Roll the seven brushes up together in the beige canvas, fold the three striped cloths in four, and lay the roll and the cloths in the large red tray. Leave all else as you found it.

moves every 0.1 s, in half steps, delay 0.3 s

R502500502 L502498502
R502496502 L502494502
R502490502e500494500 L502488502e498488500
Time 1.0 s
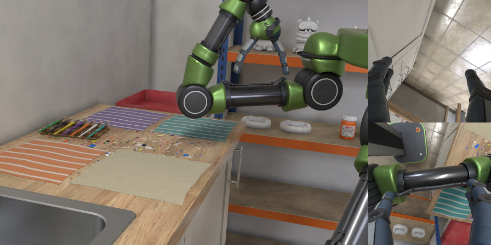C515 R559541565500600500400500493126t500425646i512574647m488574647e510565561 L508655335469588463594533501126t500575645i512426647m488426647e567624414

R502480504e500482502 L502476502e498478500
R502468504e500472502 L502464502e498464500
R502456504e500460500 L502454502e498454500
R502444502e500448500 L500442502e498446498
R502434502e500438500 L500434502e496442498
R504434502e500438500 L500432502e496442498
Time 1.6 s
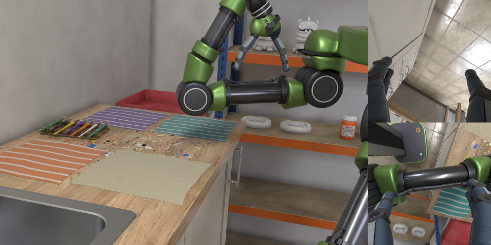C515 R559538565500600500400500493126t500425646i512574647m488574647e510562561 L508652335469588463594533501126t500575645i512426647m488426647e567621414

R504440502e500442500 L502436502e498444498
R502444504e500448500 L502440502e498444498
R502446504e500448500 L502442500e498444498
R502446504e500450500 L502446500e498444500
R502446502e500450500 L502444502e498444500
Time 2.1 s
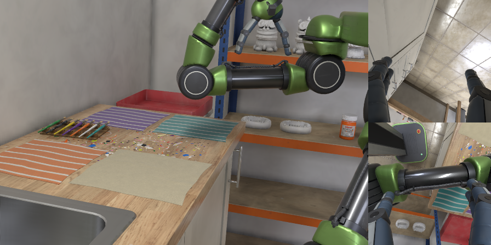C515 R559526565500600500400500493126t500425646i512574647m488574647e510550561 L508640335469588463594533501126t500575645i512426647m488426647e567610414

R502448502e500452500 L502446502e498444500
R502446502e500450500 L502442502e498444500
R502446502e500450500 L502444502e498444500
R502444502e500448500 L502442502e498444500
R502446504e500450500 L502444502e498444500
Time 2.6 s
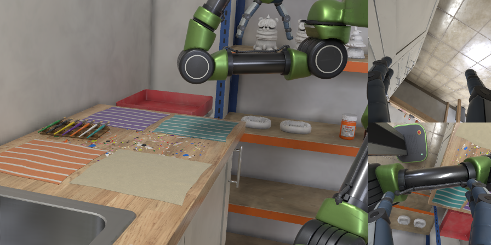C515 R559515565500600500400500493126t500425646i512574647m488574647e510539561 L508628334469588463594533501126t500575645i512426647m488426647e567599413

R502446504e500450500 L500444502e498444500
R502446504e500450500 L500444502e498444500
R502446502e500448500 L500442502e498444500
R504446502e500450500 L502444502e498444500
R504444502e500448500 L502442502e498444500
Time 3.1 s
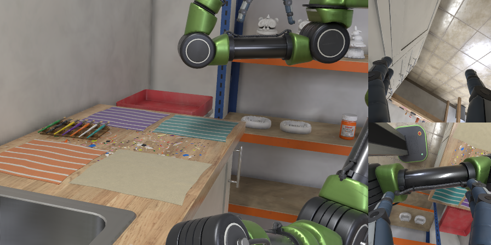C515 R559503565500600500400500493126t500425646i512574647m488574647e510527561 L508617334469588463594533501126t500575645i512426647m488426647e567588413

R504444504e500448500 L502442502e498444500
R502446504e500450500 L502444502e498446500
R502450504e500454500 L502446502e498446500
R502450504e500454500 L502446502e498446500
R502452502e500456500 L502450502e500446500
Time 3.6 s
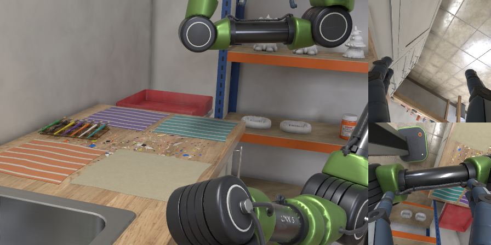C515 R559492564500600500400500493126t500425646i512574647m488574647e510516561 L508606334469588463594533501126t500575645i512426647m488426647e567576413

R502458502e502462500 L502456502e500448502
R502470502e502474500 L502468504e500460502
R502482504
hold
R502496504 L502494502
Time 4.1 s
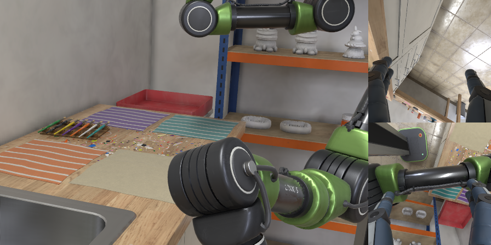C515 R559482564500600500400500493126t500425646i512574647m488574647e510506561 L508596334469588463594533501126t500575645i512426647m488426647e567566414

hold
hold
L502494506498504500500
L505490512498508498500
L505488520498516496500
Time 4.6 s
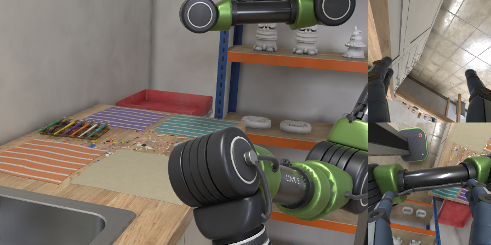C515 R558480565500600500400500493126t500425646i512574647m488574647e510504561 L508594334469588463594533501126t500575645i512426647m488426647e567563414

L508484528498522494500
L510480535496528494500
L513476541495534492500
L513476547493538490500
L513474547493540490500
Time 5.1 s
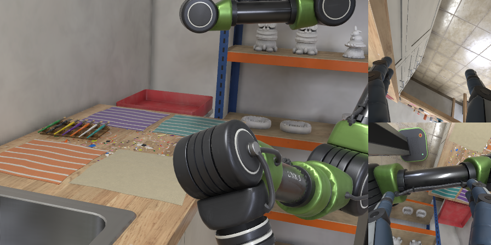C515 R559480565500600500400500493126t500425646i512574647m488574647e510504561 L509592337468588465595531491126t500575645i512426647m488426647e568565416

L513474549493540490500
L515472549493540490500
L513472549493542490500
L513474549495542490500
L513474549495542490500
